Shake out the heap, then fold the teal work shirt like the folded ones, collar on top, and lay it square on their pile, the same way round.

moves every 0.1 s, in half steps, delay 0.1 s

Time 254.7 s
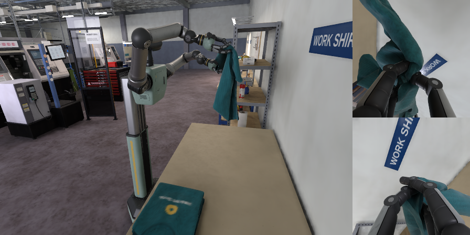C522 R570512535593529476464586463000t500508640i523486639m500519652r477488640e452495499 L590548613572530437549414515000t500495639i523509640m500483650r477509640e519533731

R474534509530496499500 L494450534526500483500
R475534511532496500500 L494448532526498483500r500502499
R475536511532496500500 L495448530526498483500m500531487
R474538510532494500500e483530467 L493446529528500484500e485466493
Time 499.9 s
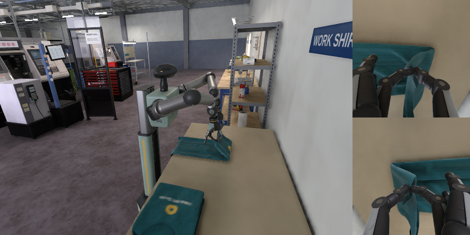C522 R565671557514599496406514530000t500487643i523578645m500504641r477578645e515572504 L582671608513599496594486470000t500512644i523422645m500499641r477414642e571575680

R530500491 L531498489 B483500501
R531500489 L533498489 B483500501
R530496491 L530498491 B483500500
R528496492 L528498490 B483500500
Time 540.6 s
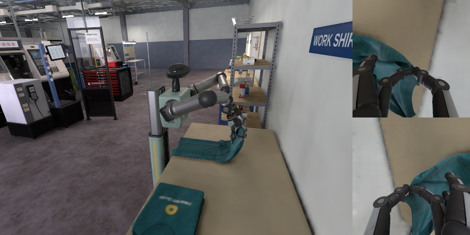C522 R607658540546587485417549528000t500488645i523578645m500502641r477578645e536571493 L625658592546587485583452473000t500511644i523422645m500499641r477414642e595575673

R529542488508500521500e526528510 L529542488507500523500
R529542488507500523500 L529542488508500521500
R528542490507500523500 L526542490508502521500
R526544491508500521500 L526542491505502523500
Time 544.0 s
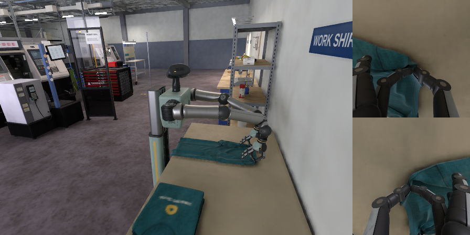C522 R630699532484599505406483531013t500482644i523596635m500514644r477593636e568607536 L646700584484599505594517469014t500518644i523408637m500486644r477405635e591609618

Rt500487501i500506495m500516502r500508494 Lt500513501m500484503r500492494
Rt500494500m500505500r500506495 Lt500505501i500495496m500495501
Rt500499500 Lt500501500
Ri500503498 L494498505
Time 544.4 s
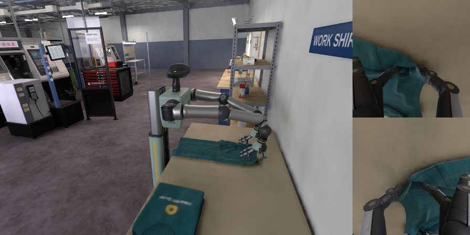C522 R630699532484599505406483531041t500470645i523601631m500529647r477601631e568607536 L646700584484599505594517469041t500530645i523398629m500471647r477399630e591609618

L492498506r500498498
hold
hold
hold
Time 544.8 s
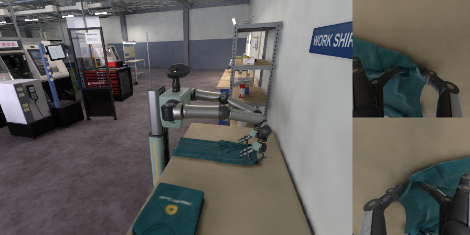C522 R630699532484599505406483531040t500470645i523602630m500528647r477602629e568607535 L646700585484599505594517469040t500530645i523397629m500472647r477399631e591608619

R498480499 L504478501499500497500
R501460496499500496500e498474493 L509456499497500495500
R499434497498500493500e491440468 L509430499498500493500
R490416497496500492500e482422457 L501414503498500493500
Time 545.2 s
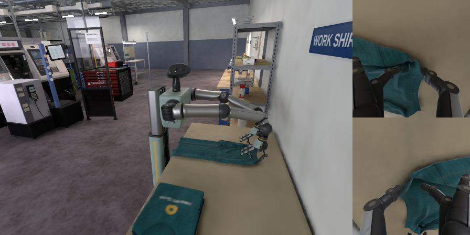C522 R632691531487599505406486531040t500470645i523602630m500528647r477602629e566600532 L649691584487599504594513469040t500530645i523397629m500472647r477399631e591602620

R473408498496500492500 L484408510498500493500
R458412501498500493500 L466410521498500493500
R442420505500500494500e451426430 L451418529498500493500e517412593
R430430509499500496500e446430439 L439428533497500495500e504418592
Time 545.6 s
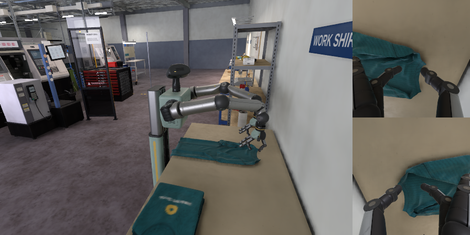C522 R624672531493600503405492531040t500470645i523602630m500528647r477602629e557581516 L643672587493600502595507469040t500530645i523397629m500472647r477399631e595583637

R421438511499500496500e443442442 L430438536499500496500e494426584
R419448510499500497500e444450451 L425448537499500497500e490442577
R434460509499500497500e455458469 L436464530
R452476506e470474482 L455478523500502500500
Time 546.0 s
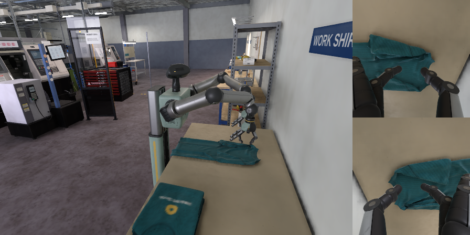C522 R610661532496600501405496532040t500470645i523602630m500528647r477602629e546570505 L630661593497600501595503469040t500530645i523397629m500472647r477399631e594571652

R476490503 L477490514
L492496504500500500500
hold
R497498501
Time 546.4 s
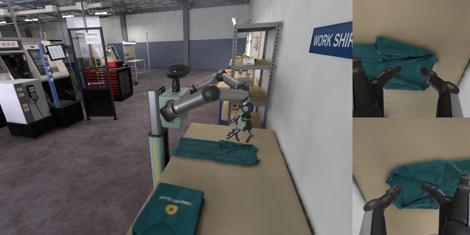C522 R606659533496600501405496532040t500470645i523602630m500528647r477602629e541567502 L626659595497600501595503468040t500530645i523397629m500472647r477399631e593568658

hold
hold
R499498502
L500500500
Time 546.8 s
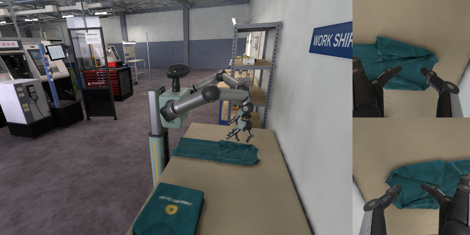C522 R605659533496600501405496531040t500470645i523602630m500528647r477602629e541567502 L626659595497600501595503468040t500530645i523397629m500472647r477399631e593568658

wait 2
L497498501
hold
R496500501500502500500t500503500m500497500 L498498506499496502500t500497500m500503500r500498498
R491504501502508501500t500505500m500495500 L495498515499490502500t500496499i500501500m500508498r500499499
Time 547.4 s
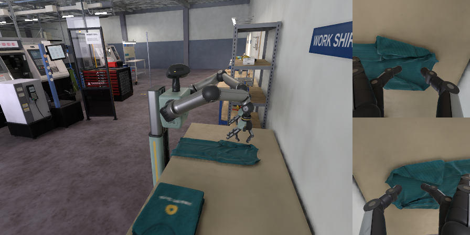C522 R606659533496600501405496532040t500470645i523602630m500528647r477602629e542567502 L626659595497600501595503469040t500530645i523397629m500472647r477399631e593569658

R484510503506518502500 L492500527499482502500t500499500i500500499m500501500r500498498
R477516505507524504500t500507498i500500499m500490497r500499501 L490502537499474504500t500498500i500500499m500503499r500498498e497494535
R473520504507528504500t500501500i500501499m500499500r500501500 L490502543496470505500t500500501m500498501r500497497e496492541
R472522504507528504500t500505499i500501499m500494499r500500501 L490500545496470505500i500499500
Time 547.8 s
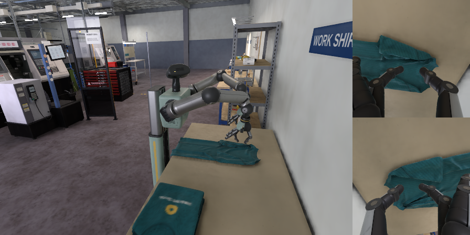C522 R602662534494600506411492545027t500476644i523600631m500521645r477602630e540570497 L625660601494600499599505484034t500527644i523398629m500476646r477400632e592568667

R472522504507528504500t500499501m500503502r500501500 L488502544498470506500
R473520504510530503500i500504497m500502501 L489502543499468504500r500496496
R472520502510530503500 L490502543499468504500
R472520504507528504500i500502498 L489502543498470506500
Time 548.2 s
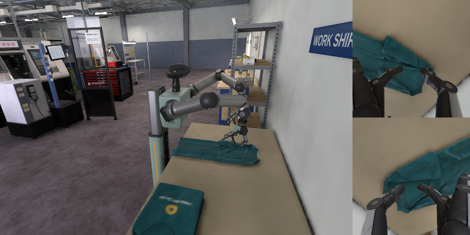C522 R597667534494599512422488561027t500477645i523601631m500521646r477602630e537575492 L623660610492600496600508505035t500528645i523397629m500475647r477400631e592570676

R472520504507528504500 L488502544498470506500
R472522504509530505500 L490502545498468506500
R472522504509530505500 L490502545498468506500
R472522504507528504500 L488502544499470504500
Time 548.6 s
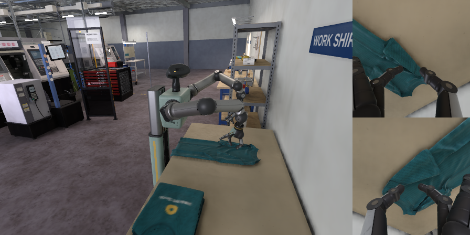C522 R590672535494598520440480578029t500476645i523603629m500522647r477602629e532582483 L620661620489599492594513531035t500528645i523397629m500475647r477400631e590574690

R472520502508528502500e476520476 L488502544499468504500
R473520504510528503500 L489500543496468505500
R473520504509528505500 L490500543496470505500
R472520504507530504500 L490502543499470504500
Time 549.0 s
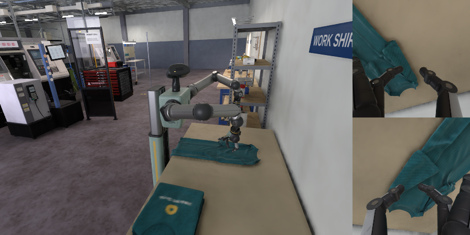C522 R586676536496596526457475586029t500476645i523603629m500522647r477602629e527586479 L618662629488599488585516550035t500528645i523397629m500475647r477400631e587576699

R472520504507530504500 L489504543499470504500e480514542
R472522502510530503500 L488502544498468506500e478514541
R470522501510528503500 L488502544498468506500e477514541
R472520504507528504500 L488502544498470506500
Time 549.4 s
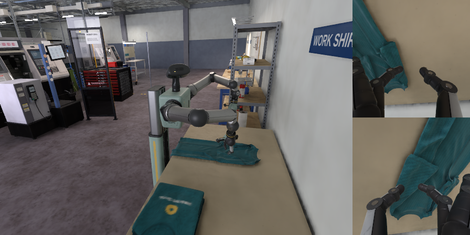C522 R580681537499595532478468592029t500476645i523603629m500522647r477602629e520592473 L616663638489598483570520568035t500528645i523397629m500475647r477400631e582580710

R472520504507528504500 L489502543499470504500
R472522504508530502500 L490502545499468504500
R472522502508528502500 L489502543498470506500
R472520504509528505500 L488502544498470506500
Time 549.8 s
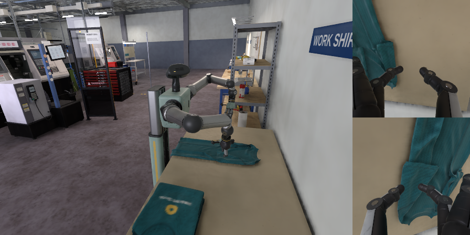C522 R574686537505593537500463593029t500476645i523603629m500522647r477602629e512597469 L614664647490597479551523583035t500527645i523397629m500475647r477400631e576585720

R474518502507526504500 L490502539499472504500
R480514502506520502500 L493500529499478502500
R487508500504512501500 L495500517499488502500
hold
